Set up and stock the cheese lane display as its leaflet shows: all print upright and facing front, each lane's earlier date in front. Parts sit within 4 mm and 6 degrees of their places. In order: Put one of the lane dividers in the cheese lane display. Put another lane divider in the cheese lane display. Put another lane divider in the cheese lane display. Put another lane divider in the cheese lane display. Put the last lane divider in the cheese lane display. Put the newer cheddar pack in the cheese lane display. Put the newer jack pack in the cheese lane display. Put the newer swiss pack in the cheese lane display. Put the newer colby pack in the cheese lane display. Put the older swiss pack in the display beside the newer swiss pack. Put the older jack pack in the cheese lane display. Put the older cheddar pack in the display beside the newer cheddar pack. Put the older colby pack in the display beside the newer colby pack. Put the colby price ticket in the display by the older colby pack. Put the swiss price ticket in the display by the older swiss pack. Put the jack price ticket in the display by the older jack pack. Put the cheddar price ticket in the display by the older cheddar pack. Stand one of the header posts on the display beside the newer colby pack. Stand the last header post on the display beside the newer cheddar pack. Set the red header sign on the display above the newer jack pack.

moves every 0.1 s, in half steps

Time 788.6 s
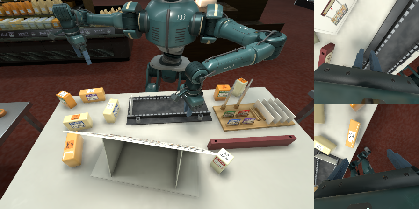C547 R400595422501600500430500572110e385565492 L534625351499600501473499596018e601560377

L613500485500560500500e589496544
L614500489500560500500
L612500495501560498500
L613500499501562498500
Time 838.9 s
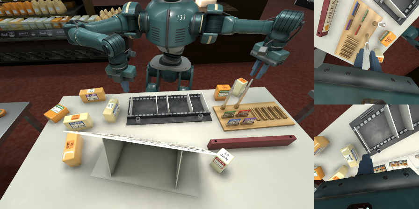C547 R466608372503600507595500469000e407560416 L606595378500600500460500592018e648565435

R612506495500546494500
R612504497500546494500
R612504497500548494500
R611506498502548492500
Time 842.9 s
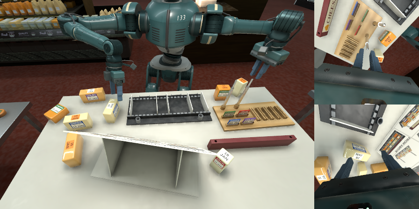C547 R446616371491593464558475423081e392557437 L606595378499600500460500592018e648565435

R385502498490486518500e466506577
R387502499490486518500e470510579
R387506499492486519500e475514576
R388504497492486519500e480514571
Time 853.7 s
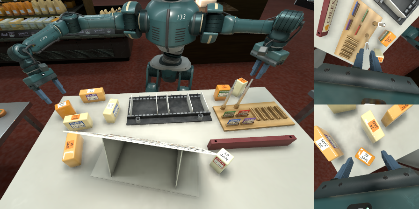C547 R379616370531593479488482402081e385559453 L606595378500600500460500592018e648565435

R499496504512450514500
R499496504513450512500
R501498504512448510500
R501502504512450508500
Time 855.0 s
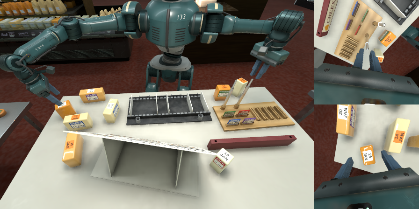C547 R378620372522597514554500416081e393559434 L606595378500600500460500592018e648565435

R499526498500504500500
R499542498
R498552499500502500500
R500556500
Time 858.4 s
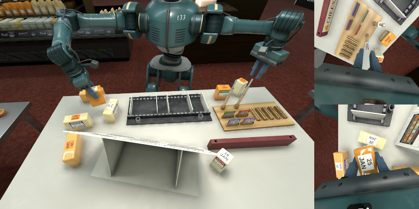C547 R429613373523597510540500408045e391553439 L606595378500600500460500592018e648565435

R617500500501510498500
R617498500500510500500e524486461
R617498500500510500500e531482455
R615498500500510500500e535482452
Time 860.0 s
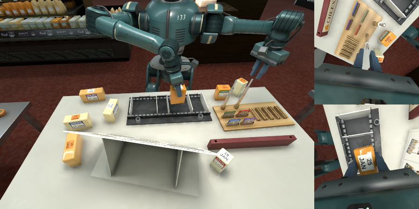C547 R527613375525597504512501401045e441544401 L606595378500600500460500592018e648565435

R615500502498510499500
R613504501498508499500
R604512501499508498500
R573520499501506498500
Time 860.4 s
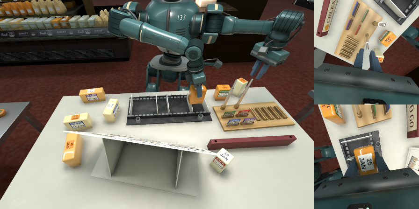C547 R547614376526597502507500400045e463545398 L606595378500600500460500592018e648565435

R538524499500504500500
R511516497
hold
hold
hold
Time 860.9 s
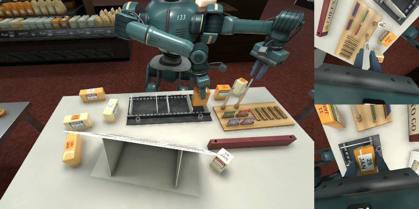C547 R552618375526597502505500400045e468548398 L606595378500600500460500592018e648565435

R500498500
R499500502
R505504506
R507508511
R509522511501500498500
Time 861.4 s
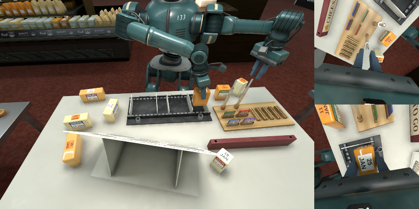C547 R553619377526597501505500400045e469548398 L606595378500600500460500592018e648565435

R506534508
R503546505
R499552502
R500544500
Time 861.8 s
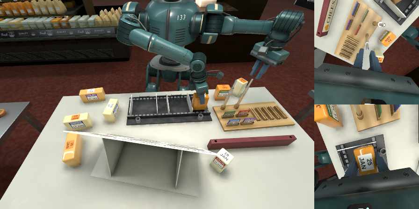C547 R554630378527596502505501400045e470553397 L606595378500600500460500592018e648565435

R498534499
R500522500
R500518500
R500508500
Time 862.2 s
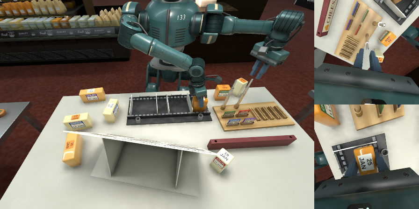C547 R554634378527596502505501400045e471556397 L606595378500600500460500592018e648565435

hold
hold
R498506499499500502512 L500500500500500500539
hold
hold
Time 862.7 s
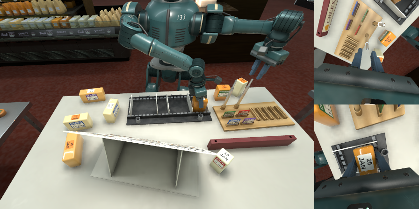C547 R554635377526597502505501400054e471556397 L606595378500600500460500592029e648565435

hold
hold
hold
hold
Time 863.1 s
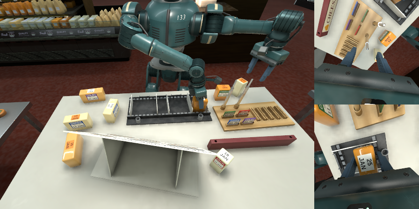C547 R554635378526597502505501400057e471556397 L606595378500600500460500592057e648565435

hold
R500492500 L497494495500496500500
R500478500 L493484489500492500500
R500460500 L480484469501478498500
R502446501 L463496443501460498500
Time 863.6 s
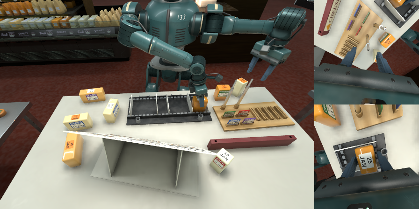C547 R554630378526597502505500400057e470554397 L604593375500600500453500588057e648563431

R496438501 L451510422500446500500
R484432504 L447520415498438499500
R460434509 L445524412498436499500
R431442514501500502500 L443526412498436499500e455476421
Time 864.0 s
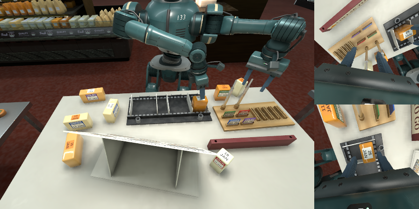C547 R550617378526597501505500400057e465545398 L594596358500600501421500561057e641558413

R409452518500500506500 L443526412498436499500e448474423
R399460522500500506500 L443526412498436499500
R397464523500500506500 L445526412498438499500
R395464520502500507500 L445526412498438499500
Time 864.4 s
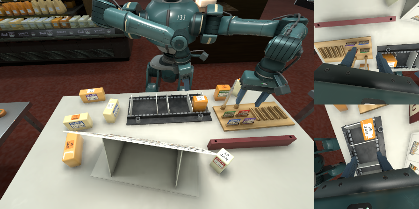C547 R530608382522598501505500400057e447537402 L582601340500600501402500520057e629554397

R397466521502500507500 L443526412498436501500
R397466523502500507500 L443526412496436501500
R395466522 L443526412496436499500
R395466520500500506500 L445526412498436499500e400502442
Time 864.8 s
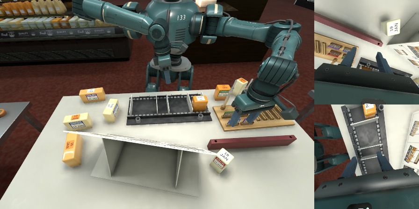C547 R508600386518598501505500400057e428532410 L570607321500600501403500474057e612555383

R395466520500500506500 L447528413498440499500
R397466521502500507500 L450532418496444499500
R397466523502500507500 L461538436496454499500
R397466523502500507500 L476536461498472501500
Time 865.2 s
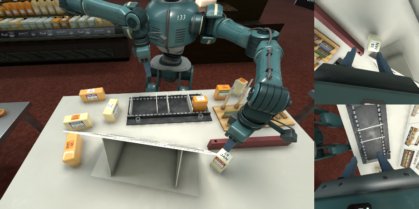C547 R486593390514599501505500400057e411531423 L560614305500600501421501438057e589558374

R397464521500500506500 L491526483498488501500
R397464521500498506500
R397466521500498506500 L501502498
R395466520500500506500
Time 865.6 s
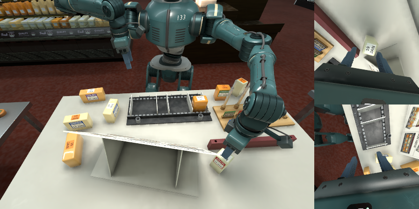C547 R464586394510600500505500400057e398533438 L559617303500600500425500434057e586560373

R397466521500500506500
R395466520502500507500e466516569
R395466520502500507500
R395464520500500506500
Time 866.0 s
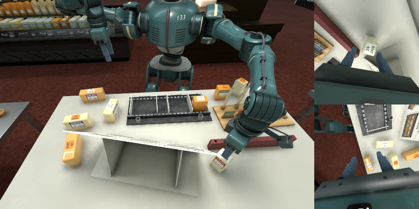C547 R443579398506600501505500400057e390538453 L559617303500600500425500434057e586560373

R397468521500500508500
R398476519500500508500
R416490514
R445508508501500504500
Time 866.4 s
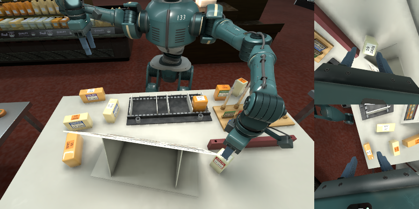C547 R423574402502600500505500400057e386544463 L559617303500600500425500434057e586560373

R474516503
R492510500
R498502499
hold
hold
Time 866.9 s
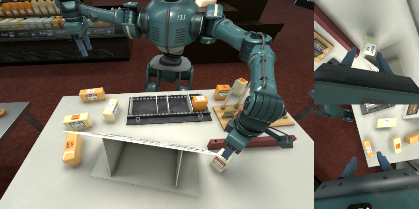C547 R419576403500600500505500400057e385546465 L559617303500600500425500434057e586560373

L493508496500502500500
L486520490500504500500
L486538491500504500500
L491550495
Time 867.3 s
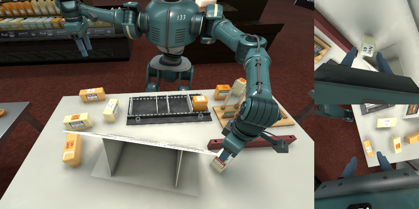C547 R419576402500600500505500400057e385546465 L557621302500600500423500436057e582563372

L497556497500502500500
L501552498
L500540500
L500528500
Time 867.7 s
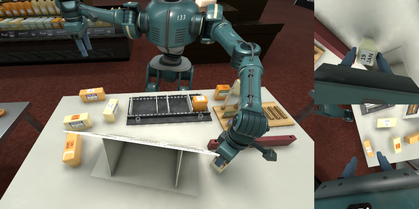C547 R419576402500600500505500400057e385546465 L557632301500600500423500436057e580568372

L500514500
L500506500
hold
hold
L500500500500500500496
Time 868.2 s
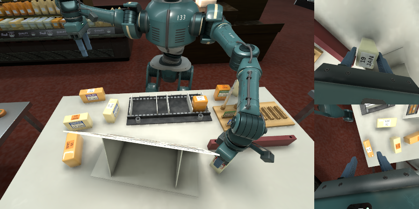C547 R419576402500600500505500400057e385546465 L557634301500600500423500436057e580569372

hold
hold
L500500500500500500496
hold
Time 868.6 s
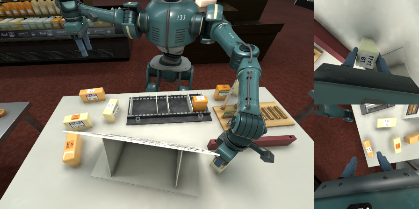C547 R419576402500600500505500400057e385546465 L557634301500600500423500436049e580569372

L500500500500500500496
hold
L500500500500500500496
hold
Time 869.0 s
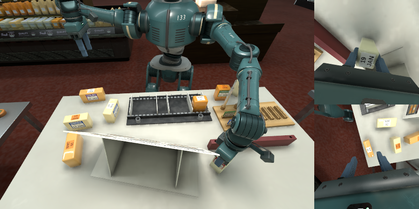C547 R419576402500600500505500400057e385546465 L556634301500600500423500436045e580569372

hold
L500492500
L500476500
Re499500502 L499446502e508466500
L499414504500502500500e514448502
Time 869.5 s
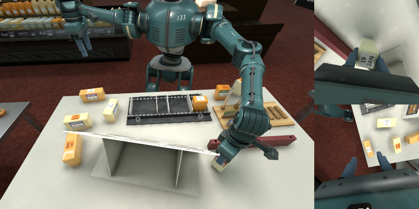C547 R419576402500600500505500400057e385546465 L556629301500600500423500436045e581567372

L496392511500508500500
L496388520500514500500
L491394535500524500500
L488402553502534501500
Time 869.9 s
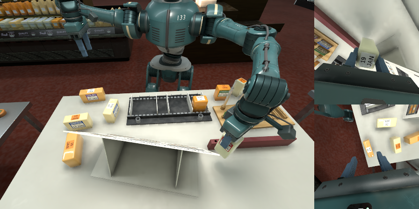C547 R419576402500600500505500400057e385546465 L555604307500600500415500448045e587555374

L484424573502548501500
L480454592502564501500e570470525
L472482604502574501500e567482527
L463498608502578501500e554494523
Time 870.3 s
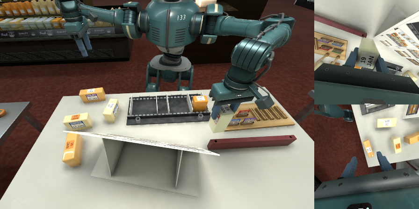C547 R419575402500600500505500400057e385545465 L550595326500600499400500491045e601548379

L453508605502578501500e535502515
L446514603502580499500e517504507
L437518598502582499500e497508497
L430522592502582501500e484508491
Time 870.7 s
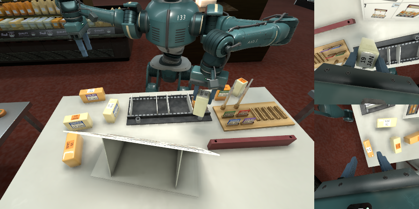C547 R419576402500600500505500400057e385546465 L538598347500600499412501547045e605549381

L426526586502580501500e469508484
L421526580502578501500e458506481
L418528575502576501500e442506478
L415530572502576501500
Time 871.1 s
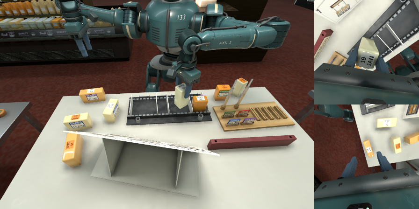C547 R419576402500600500505500400057e385545465 L522604363500600500451500587045e597550377

L415534566502572501500
L417538560500568500500
L436540545500552500500
L463538526500530500500
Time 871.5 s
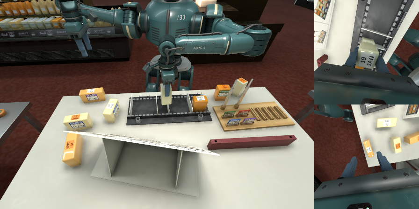C547 R419576402500600500505500400057e385545465 L507612374500600500492500600045e582554373

L484528510502512501500
L497514503
hold
hold
L494502494499500504500
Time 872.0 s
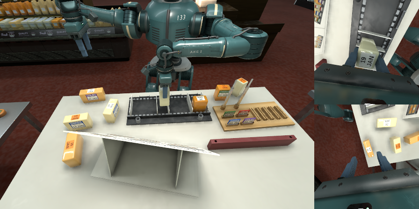C547 R419576402500600500505500400057e385546465 L506615375500600501495499600045e580557372

L488508490
L490522493499500504500
L494538498e496512499
L500548500
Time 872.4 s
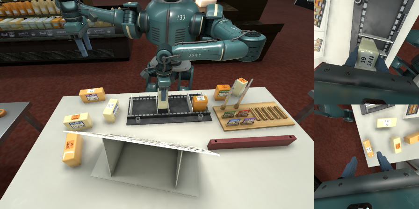C547 R419576402500600500505500400057e385546465 L504620374498600500495500600045e580559372

L500548500
L500540500
L500528500
L500520500
